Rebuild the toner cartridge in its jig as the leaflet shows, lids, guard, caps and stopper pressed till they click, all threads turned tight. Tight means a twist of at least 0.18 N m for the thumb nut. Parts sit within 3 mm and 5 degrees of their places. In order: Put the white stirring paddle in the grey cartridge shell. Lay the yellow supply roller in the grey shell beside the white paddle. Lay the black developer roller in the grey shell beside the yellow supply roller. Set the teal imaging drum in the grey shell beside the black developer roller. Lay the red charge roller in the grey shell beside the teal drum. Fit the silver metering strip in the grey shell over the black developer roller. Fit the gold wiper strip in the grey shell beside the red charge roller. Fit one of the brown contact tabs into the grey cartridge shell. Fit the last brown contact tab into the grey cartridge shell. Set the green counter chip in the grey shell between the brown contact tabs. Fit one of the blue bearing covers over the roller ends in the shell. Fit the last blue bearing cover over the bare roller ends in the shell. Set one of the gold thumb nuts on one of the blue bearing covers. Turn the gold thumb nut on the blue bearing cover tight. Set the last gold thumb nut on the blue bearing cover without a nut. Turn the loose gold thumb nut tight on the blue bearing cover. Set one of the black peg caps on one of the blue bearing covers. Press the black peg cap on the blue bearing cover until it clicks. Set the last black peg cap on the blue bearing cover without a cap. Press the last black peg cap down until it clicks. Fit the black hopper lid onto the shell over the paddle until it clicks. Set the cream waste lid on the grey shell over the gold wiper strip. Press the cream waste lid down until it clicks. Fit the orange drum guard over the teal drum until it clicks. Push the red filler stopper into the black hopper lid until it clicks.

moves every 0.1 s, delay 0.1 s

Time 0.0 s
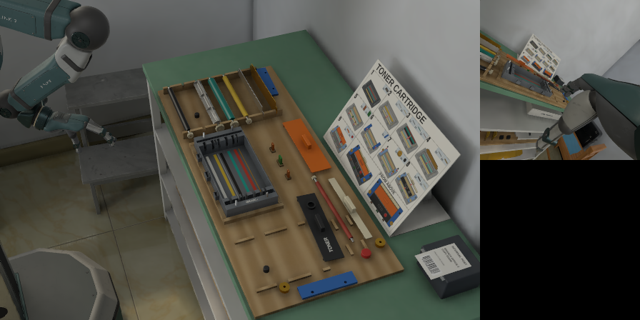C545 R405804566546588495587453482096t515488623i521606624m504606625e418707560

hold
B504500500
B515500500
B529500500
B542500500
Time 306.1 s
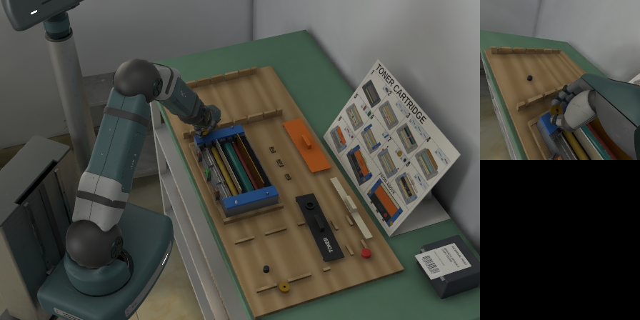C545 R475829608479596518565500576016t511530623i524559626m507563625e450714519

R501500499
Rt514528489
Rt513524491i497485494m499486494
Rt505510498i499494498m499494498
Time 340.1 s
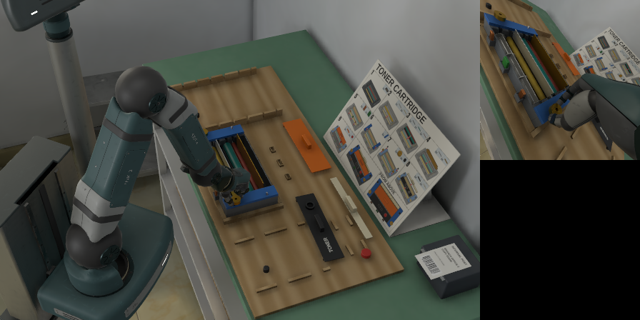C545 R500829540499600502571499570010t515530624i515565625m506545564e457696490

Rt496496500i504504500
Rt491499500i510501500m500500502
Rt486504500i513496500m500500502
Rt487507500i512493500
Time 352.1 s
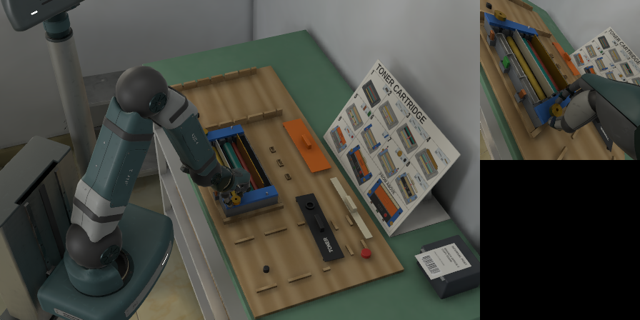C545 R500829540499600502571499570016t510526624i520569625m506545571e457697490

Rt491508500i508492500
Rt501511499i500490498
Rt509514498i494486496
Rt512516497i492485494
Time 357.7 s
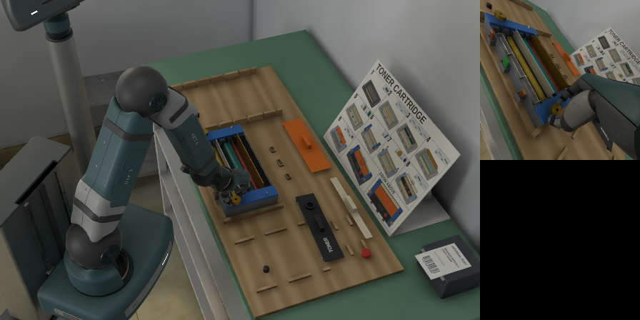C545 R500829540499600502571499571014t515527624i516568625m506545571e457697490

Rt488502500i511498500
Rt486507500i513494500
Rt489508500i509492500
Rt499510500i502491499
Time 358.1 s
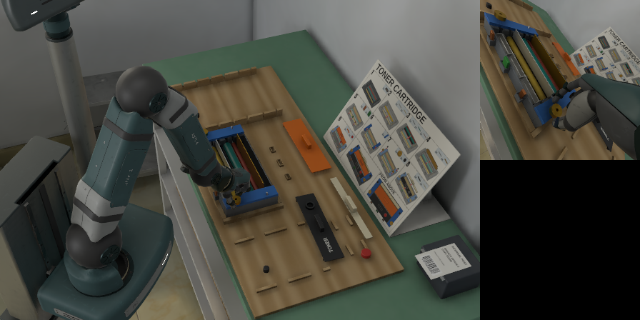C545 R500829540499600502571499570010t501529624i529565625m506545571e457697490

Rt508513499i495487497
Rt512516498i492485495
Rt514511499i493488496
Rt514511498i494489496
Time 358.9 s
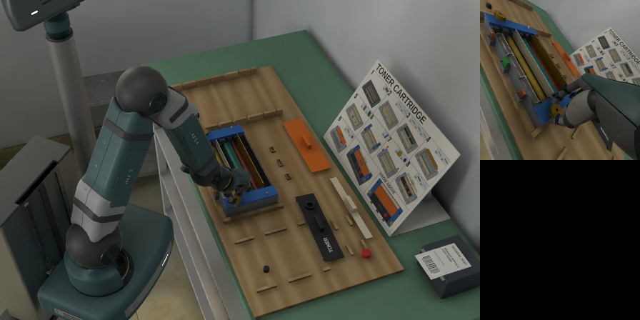C545 R500829540499600502571499570006t505532624i525561625m506545571e457697490

Ri495486494
Rt512518494i497485494
hold
Rt504500499i498501500
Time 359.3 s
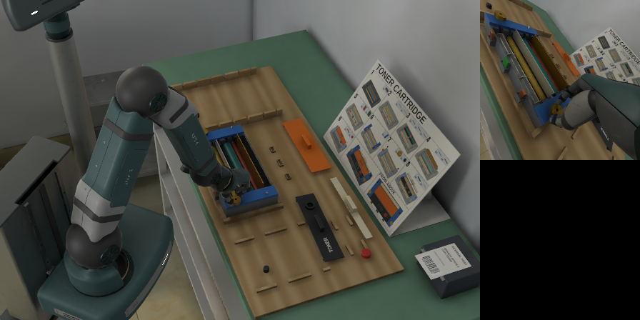C545 R500829541499600502571499571010t512530625i517564625m506545571e457697490

Rt501497499i499504500
Rt500496500i499504500
Rt496498500i503503500
Rt490501500i509499500
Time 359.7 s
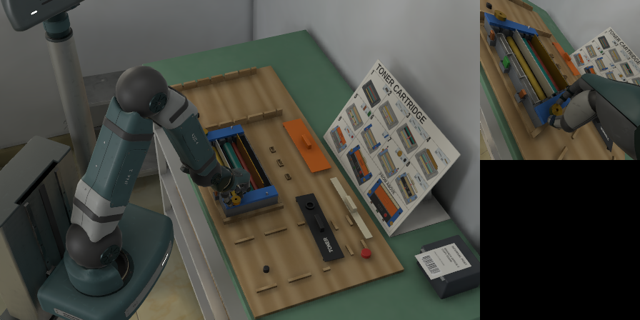C545 R500829540499600502571499570015t514526624i515568625m506545571e457697490

Rt486505500i513495500
Rt487507500i512493500
Rt495509499i505492499
Rt505512499i498489498
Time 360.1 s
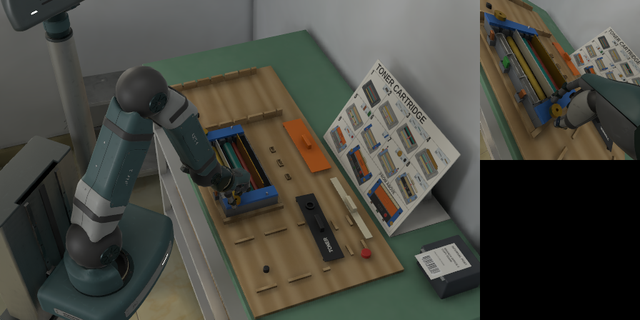C545 R500829540499600502571499570008t499531624i530563625m506545571e457697490

Rt512515498i493485496
Rt514511499i493488496
Rt514510499
R500501500t514511498
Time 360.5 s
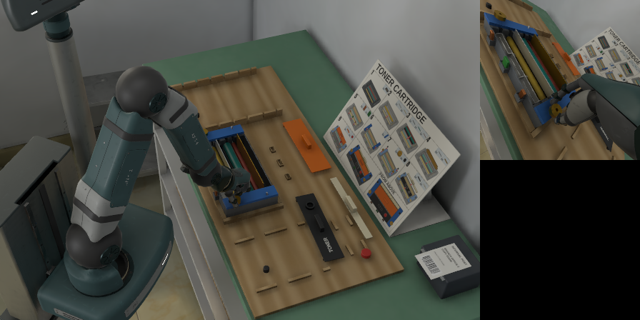C545 R500829540499600502571499570002t502535624i528559625m506545571e457697490

Rt514512497i495488495
Rt514513495i494488494
Rt514514495
Rt514515495i494486494
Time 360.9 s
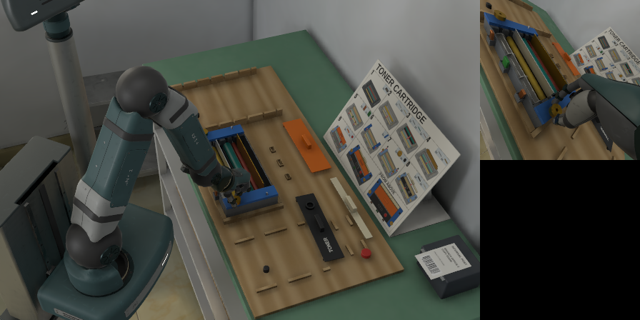C545 R500829540499600502571499570006t506532624i524562625m506545571e457697490

Rt513517494
Rt512518494i497485494
Rt505500500i497501500
Rt503498500i498503500
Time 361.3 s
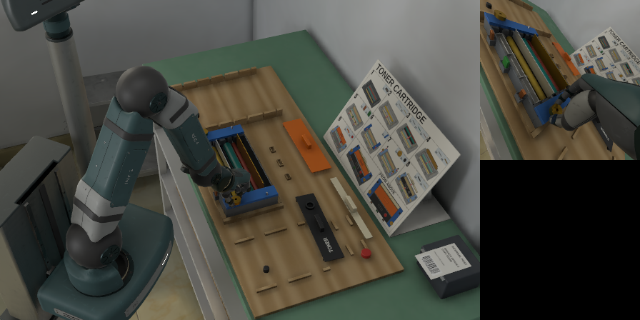C545 R500829540499600502571499571010t513529624i517564625m506545571e457697490

Rt502496500i499505500
Rt499497499i501503499
Rt493499500i507501500
Rt487504500i512497500
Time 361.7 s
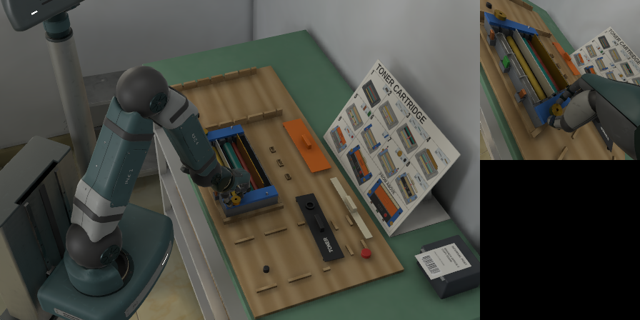C545 R500829540499600502571499570016t514526624i517569625m506545571e457697490

Rt486507500i513494500
Rt491508500i508492500
Rt500511499i500490499
Rt509514498i494486496
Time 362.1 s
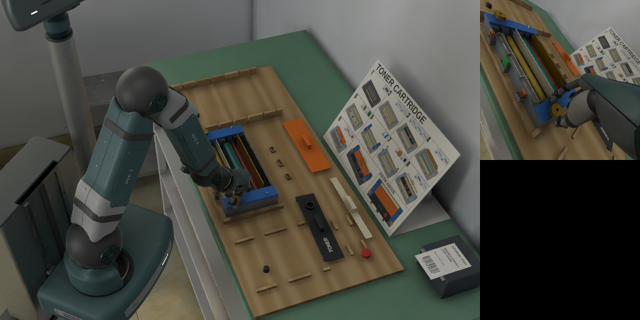C545 R500829540499600502571499570006t499532624i531562625m506545571e457697490

Rt512516497i492485495
Rt514510499i494489496
Rt514510498i494489496
Rt514511497
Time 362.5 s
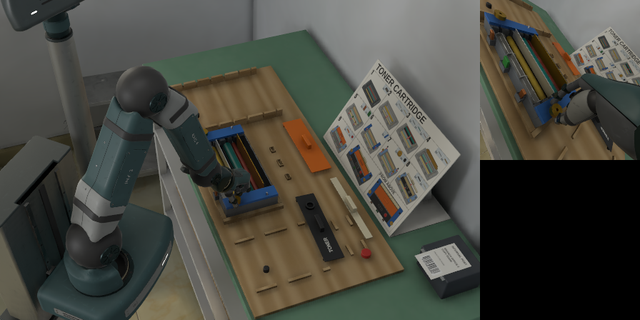C545 R500829540499600502571499570001t502535624i527559625m506545571e457697490

Rt514512496i494488495
Rt514514495
Rt514515495i494487494
Rt513516494
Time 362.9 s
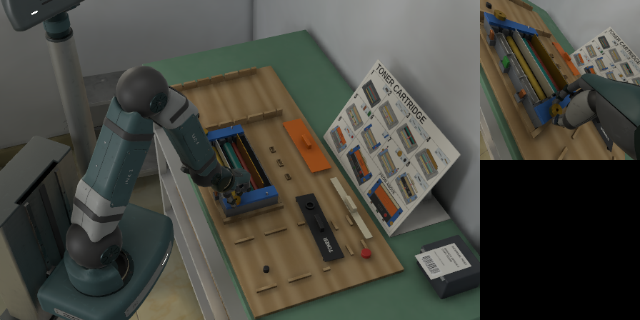C545 R500829541499600502571499570007t507531624i523562625m506545571e457697490

Rt512517494i496485494
Rt510518494
Rt503500500i498502500
Rt501497500i500505500
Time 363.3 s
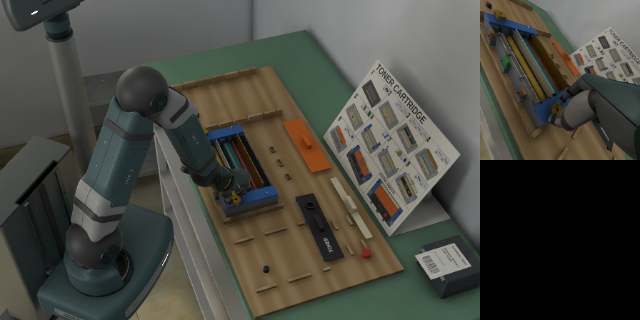C545 R500829541499600502571499570010t515529624i515564625m506545571e457697490

Rt500496500
Rt495498500i505502500
Rt489502500i510499500
Rt486506500i514495500
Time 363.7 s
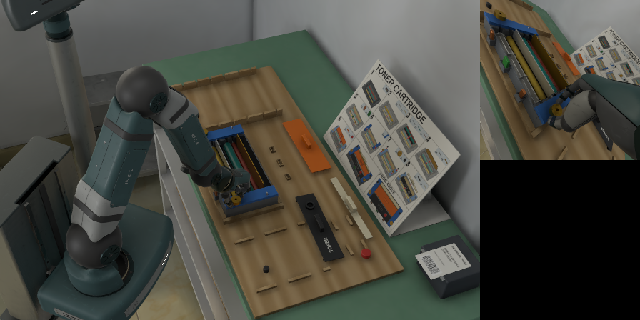C545 R500829540499600502571499570016t512526624i518569625m506545571e457697490

Rt488507500i511493500
Rt497509499i504491499
Rt506513498i496487497
Rt512516497i492484495
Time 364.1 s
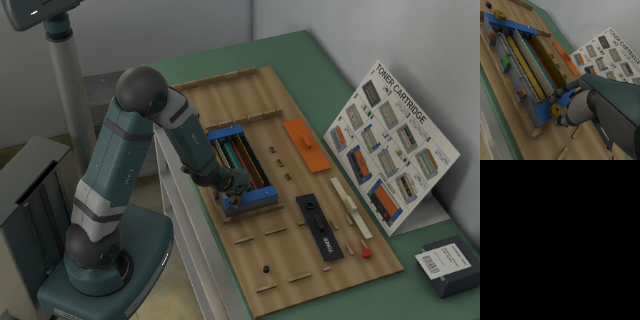C545 R500829540499600502571499570005t499533625i531561625m506545571e457697490

Rt514511499i493488496
hold
Rt514511498
Rt514512497i494488495
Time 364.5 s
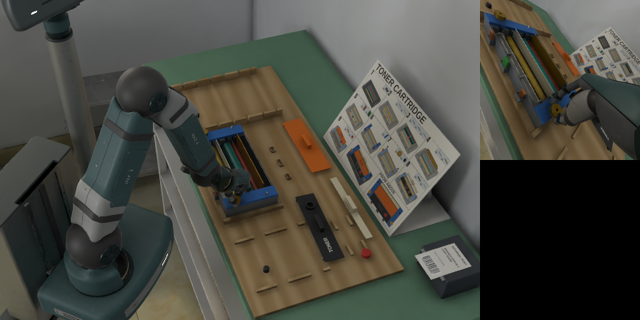C545 R500829540499600502571499570003t503534625i527559625m506545571e457697490

Rt514513495i493488494
Rt515514495i493487494
Rt514515494i494486494
Rt513517494
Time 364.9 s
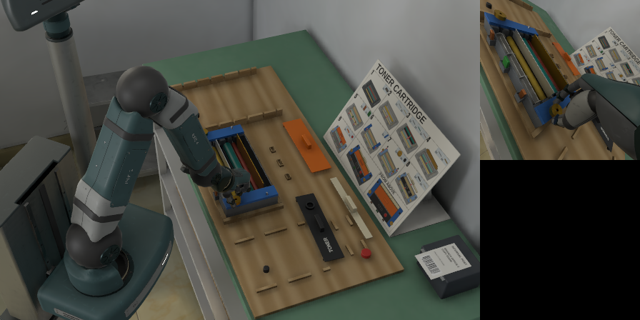C545 R500829541499600502571499570008t508530624i521563625m506545571e457697490

hold
Rt504501500i498501500
Rt502498500i499504500
Rt501496500i499505500
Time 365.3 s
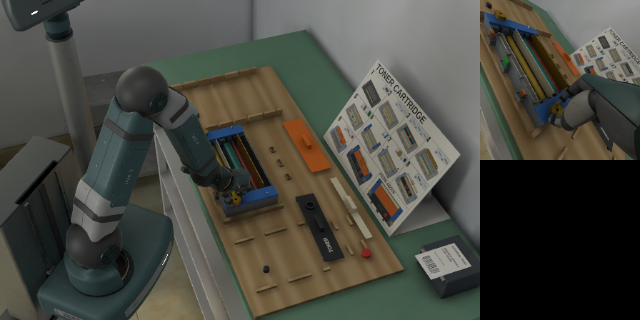C545 R500829540499600502571499570011t514529624i516565625m506545571e457697490

Rt497497499i502503499
Rt491500500i508500500
Rt487504500i513496500
Rt487507500i513493500
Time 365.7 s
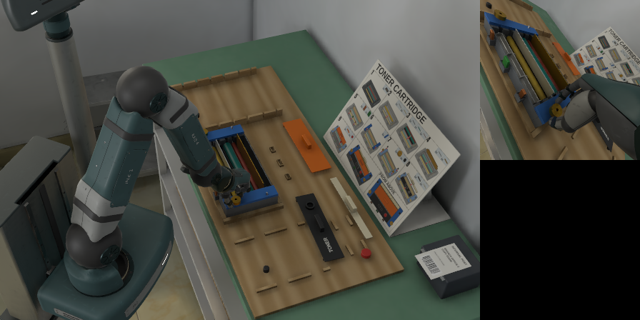C545 R500829540499600502571499570015t509526624i521568625m506545571e457697490

Rt493509499i507492499
Rt502512499i498489498
Rt510515498i493486496
Rt512515497i492485495
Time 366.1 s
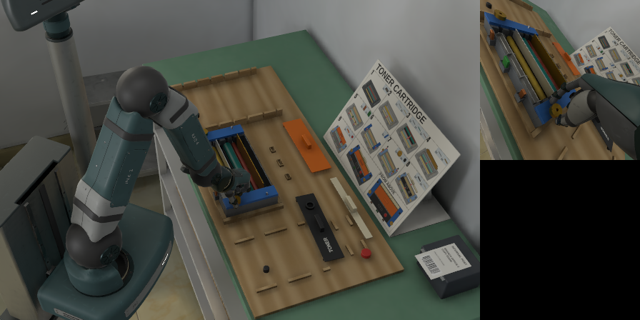C545 R500829540499600502571499570002t500534624i530559624m506545571e457697490

Rt514510498i494489496
Rt514510498i494489496
hold
Rt514513497i494488495
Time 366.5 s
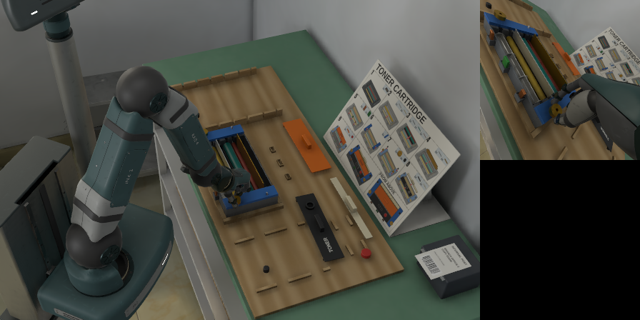C545 R500829540499600502571499570003t503534624i527559625m506545571e457697490

Rt514514495i494488494
Rt514515494i494487494
Rt514517494
Ri498485495
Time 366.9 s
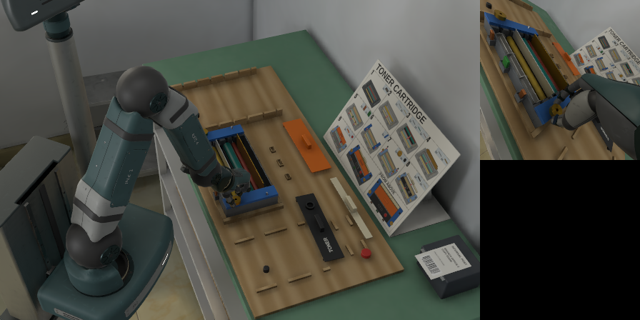C545 R500829541499600502571499570008t508530624i520563625m506545571e457697490

Ri499484495
Rt502499499i497502500
Rt501496500i499505500
Rt499496500i502504500
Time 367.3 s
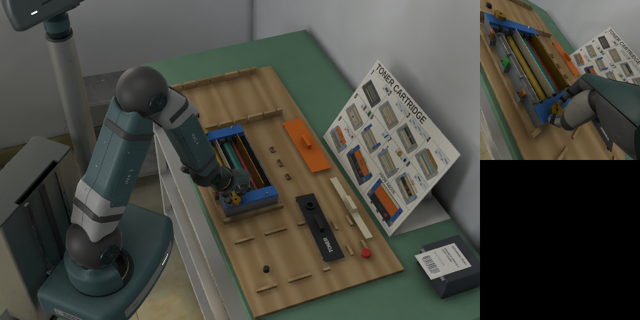C545 R500829540499600502571499570012t515528624i515566625m506545571e457697490

Rt494499500i506502500
Rt488502500i511498500
Rt486506500i513494500
Rt490508499i510493499
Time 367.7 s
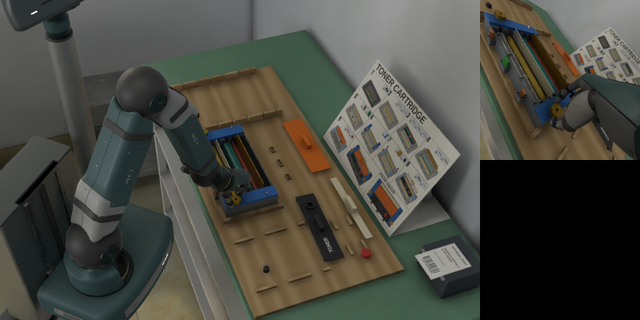C545 R500829540499600502571499570014t506527624i524567625m506545571e457697490

Rt498510499i502491499
Rt508514499i495487497
Rt512516497i492484495
Rt514511499i493488496
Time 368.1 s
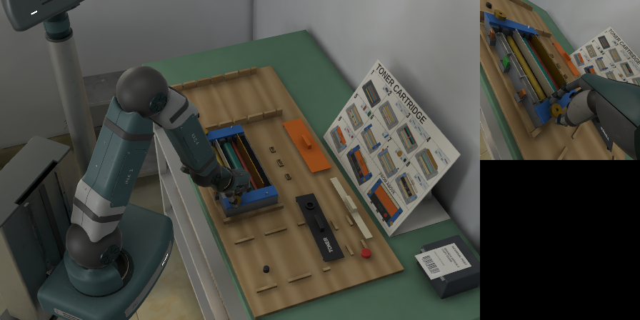C545 R500829540499600502571499570002t501535624i529559625m506545571e457697490

Rt514510498
hold
Rt514512497i494488495
Rt514514495i494487494
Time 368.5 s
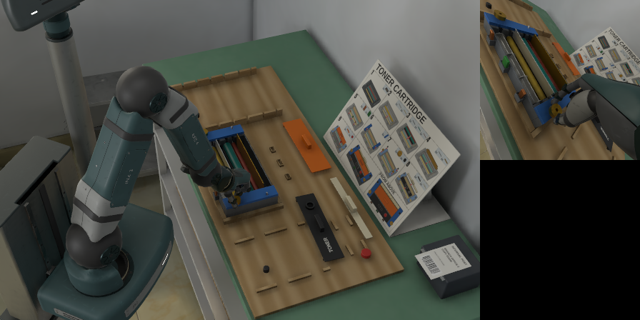C545 R500829540499600502571499570004t504533625i526560625m506545571e457697490

Rt514515495i494487494
Rt513516494i495486494
Rt512517494
Rt511518494
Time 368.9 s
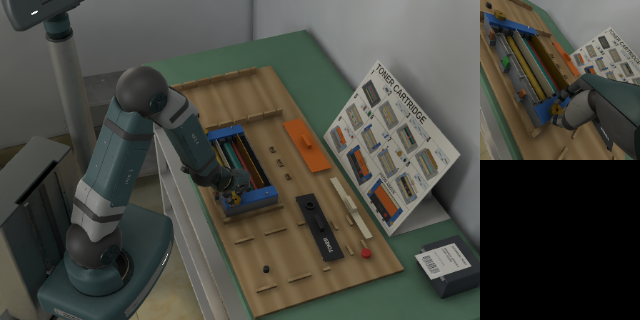C545 R500829541499600502571499570009t509530624i519563625m506545571e457697490

Rt504500500i498501500
Rt502497500i498504500
Rt501496500i499505500
Rt496498499i503503499
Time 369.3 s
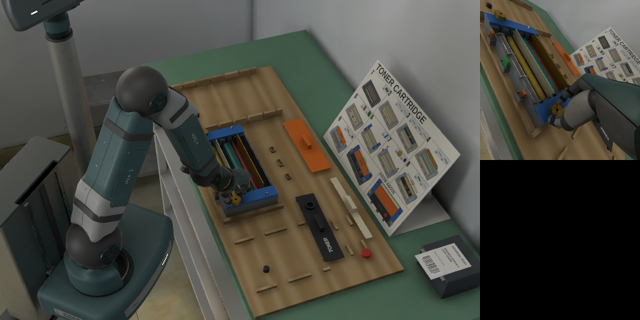C545 R500829540499600502571499570013t515527624i515567625m506545571e457697490

Rt490501500i509499500
Rt486505500i513495500
Rt487507500i512493500
Rt495509499i506492499
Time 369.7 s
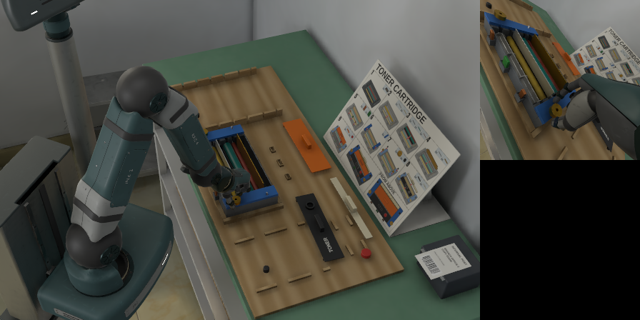C545 R500829540499600502571499570012t503528624i527566625m506545571e457697490

Rt505512499i498489498
Rt511515498i492485496
Rt515511499
Ri494489496
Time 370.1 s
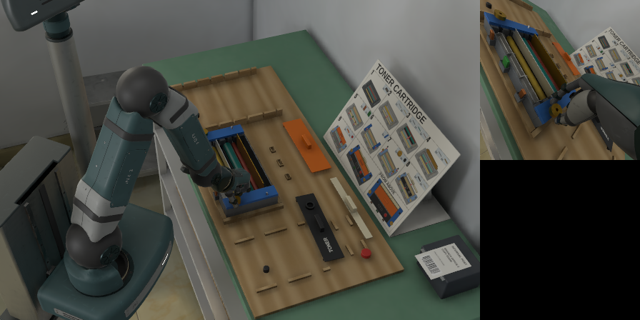C545 R500829540499600502571499570001t502535624i528559625m506545571e457697490

Rt514511498
Rt513512497i494488495
Rt514513495i494488494
Rt514514495i494487494
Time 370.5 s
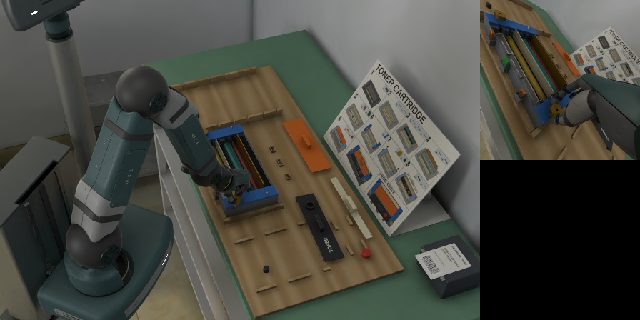C545 R500829540499600502571499570004t504533625i526560625m506545571e457697490

Rt514515494i495486494
Rt513517494i495486494
hold
Rt504501500i496501500
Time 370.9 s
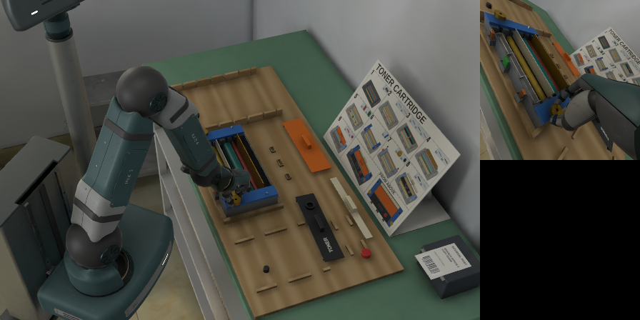C545 R500829541499600502571499570010t512529624i517564625m506545571e457697490

Rt502498499i499503500
Rt501496499i499504500
Rt499497500i502503500
Rt493499500i507501500
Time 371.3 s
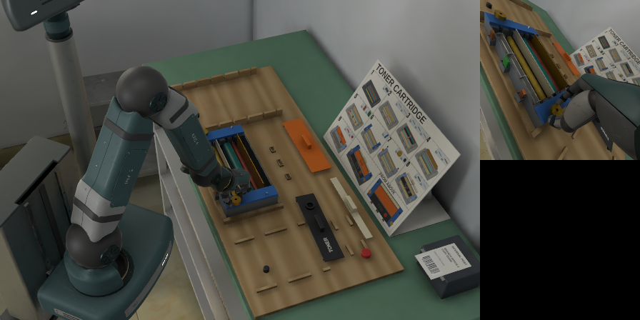C545 R500829540499600502571499570015t515526624i515568625m506545571e457697490

Rt487504500i512497500
Rt486507500i513494500
Rt491508500i508493500
Rt501511499i501490498
